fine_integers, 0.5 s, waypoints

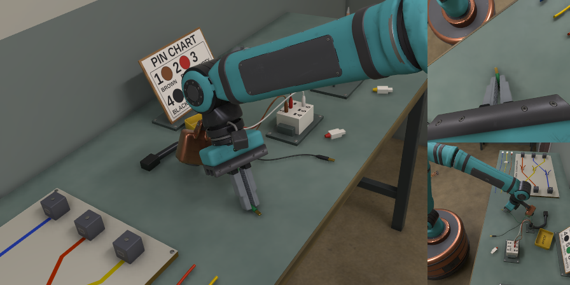R 670 -44 15, -38 18 -91, 43 90 0, 7. Camera 318 500 589, 50 -66 -56, -83 -55 -10
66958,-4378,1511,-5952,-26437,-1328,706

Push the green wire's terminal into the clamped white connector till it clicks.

66846,-6035,5929,-5548,-28275,-785,0
